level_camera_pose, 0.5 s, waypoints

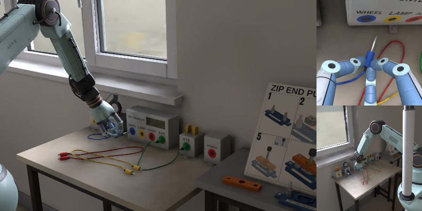R -183 600 1532, 45 88 12, 31 -3 -95, 5, tips 0 -15 145, 6 7 145, -5 6 143. Base. Camera 653, -1 30 95, 100 3 0
R454650633545588512531497405005t500500500i500500500m500500500 B500500500

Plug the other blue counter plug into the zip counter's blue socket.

R458652634536589527565496424032t500529481i469479468m527481473
